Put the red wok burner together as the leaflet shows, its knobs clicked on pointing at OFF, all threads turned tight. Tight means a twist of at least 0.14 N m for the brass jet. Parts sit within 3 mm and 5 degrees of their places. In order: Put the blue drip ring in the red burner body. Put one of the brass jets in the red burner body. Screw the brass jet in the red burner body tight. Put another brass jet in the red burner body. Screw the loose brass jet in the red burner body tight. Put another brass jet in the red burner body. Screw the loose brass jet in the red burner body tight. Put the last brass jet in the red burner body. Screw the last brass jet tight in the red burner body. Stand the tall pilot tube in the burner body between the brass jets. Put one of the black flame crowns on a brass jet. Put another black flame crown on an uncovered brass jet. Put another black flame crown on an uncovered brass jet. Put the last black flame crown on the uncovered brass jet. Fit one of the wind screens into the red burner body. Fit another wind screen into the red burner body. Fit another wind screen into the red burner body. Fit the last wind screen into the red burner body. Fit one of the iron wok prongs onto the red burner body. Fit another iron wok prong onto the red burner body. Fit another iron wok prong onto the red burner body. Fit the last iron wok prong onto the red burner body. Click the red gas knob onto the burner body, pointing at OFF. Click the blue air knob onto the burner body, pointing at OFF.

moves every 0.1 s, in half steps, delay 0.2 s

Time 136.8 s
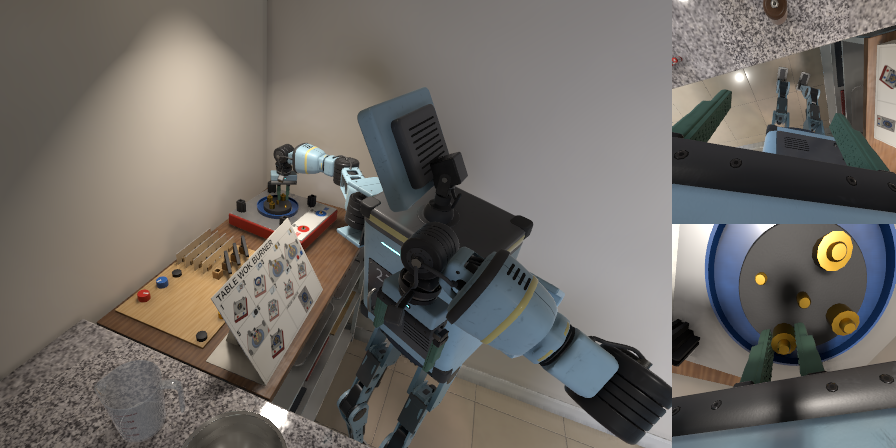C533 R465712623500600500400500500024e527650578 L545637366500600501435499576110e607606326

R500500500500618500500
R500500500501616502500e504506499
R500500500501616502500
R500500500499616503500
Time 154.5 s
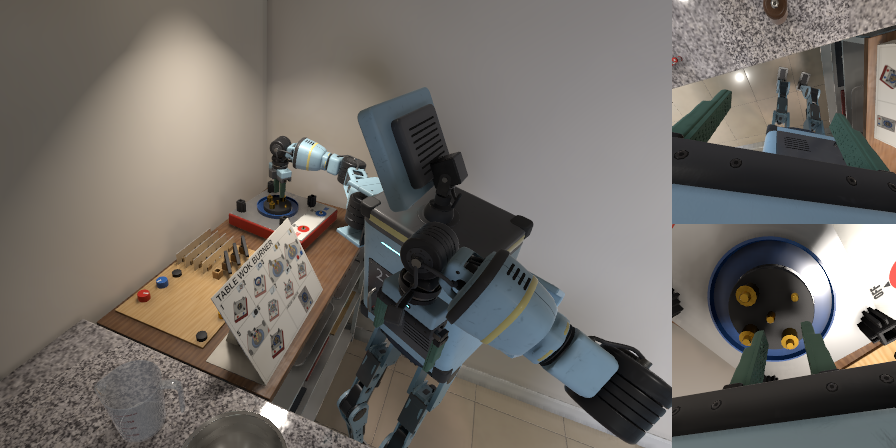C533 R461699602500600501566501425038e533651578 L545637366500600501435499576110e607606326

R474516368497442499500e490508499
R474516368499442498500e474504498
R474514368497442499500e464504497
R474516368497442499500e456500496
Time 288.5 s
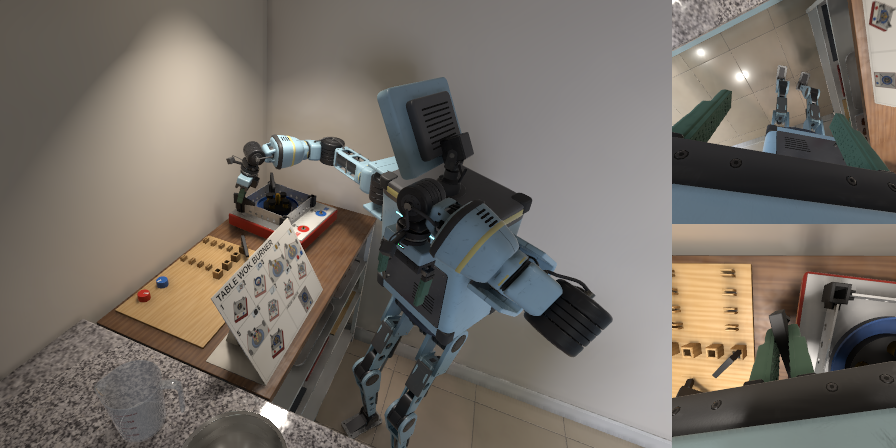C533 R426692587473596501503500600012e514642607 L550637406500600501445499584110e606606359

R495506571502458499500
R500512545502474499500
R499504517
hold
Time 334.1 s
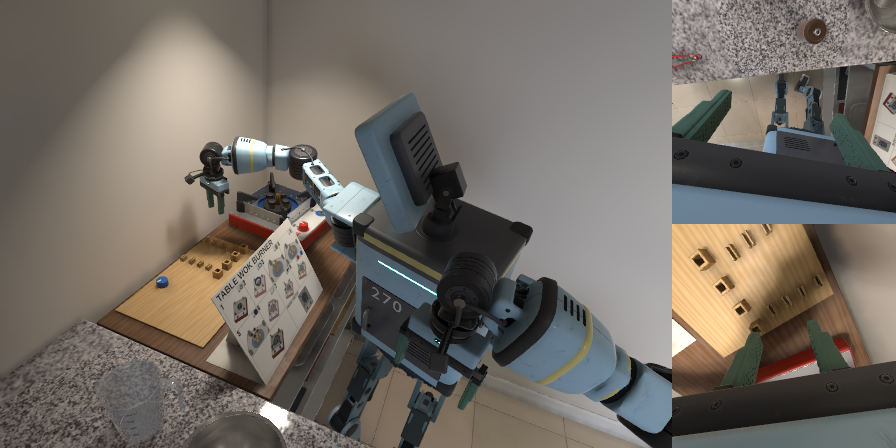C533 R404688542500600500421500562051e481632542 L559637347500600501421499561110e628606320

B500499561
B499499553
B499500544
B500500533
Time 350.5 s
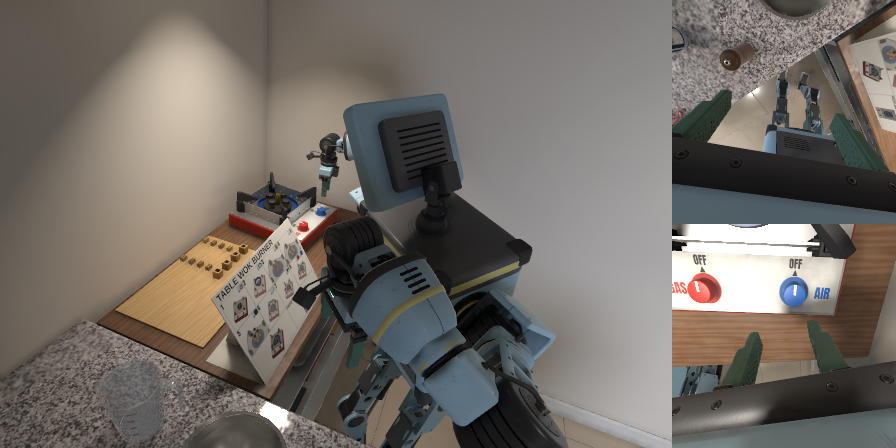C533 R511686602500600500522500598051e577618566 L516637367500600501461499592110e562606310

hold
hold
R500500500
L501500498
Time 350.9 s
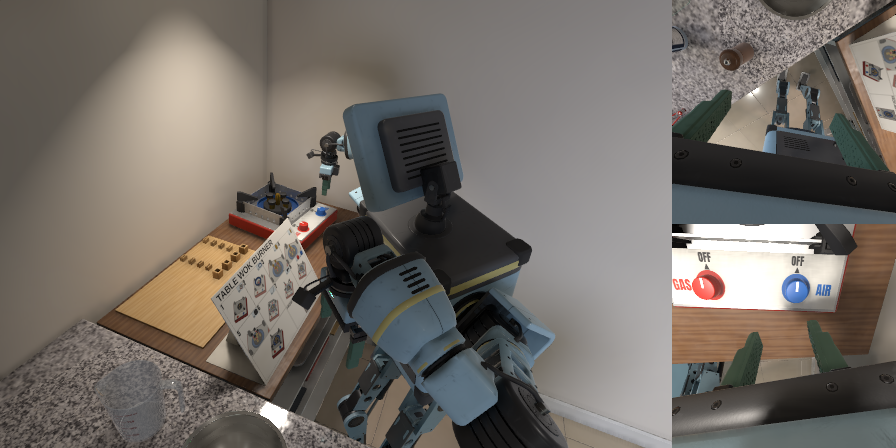C533 R511686602500600500522500598051e577618566 L516637367500600501461499592110e562606310

L501500498
hold
hold
hold
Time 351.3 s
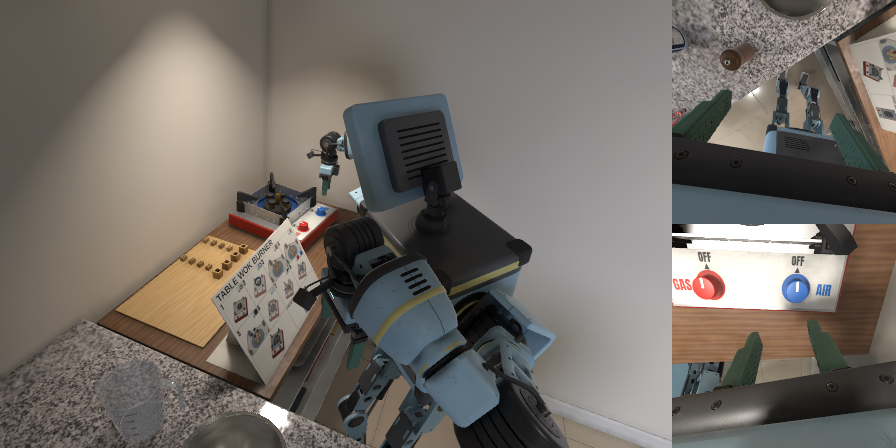C533 R511686602500600500522500598051e577618566 L516637367500600501461499592110e562606310

hold
hold
hold
hold
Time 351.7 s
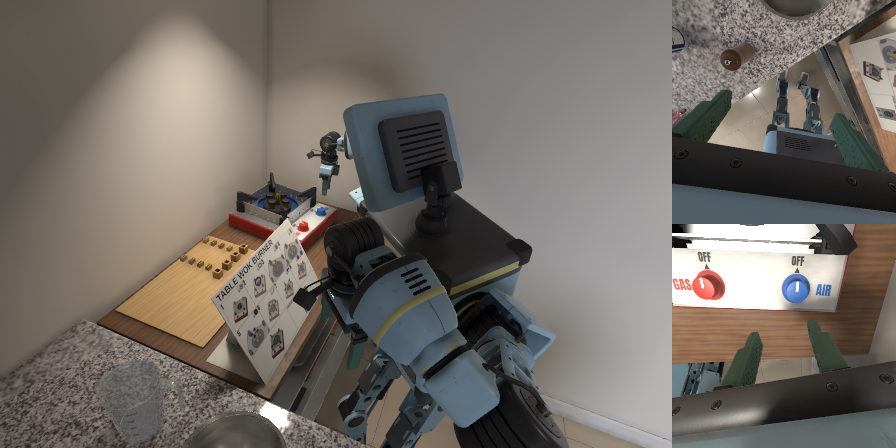C533 R511686602500600500522500598051e577618566 L516637367500600501461499592110e562606310

hold
hold
hold
hold
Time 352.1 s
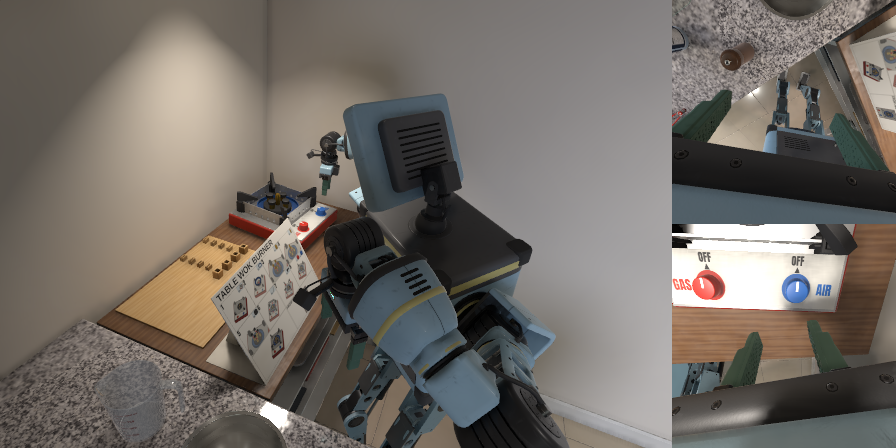C533 R511686602500600500522500598051e577618566 L516637367500600501461499592110e562606310

done
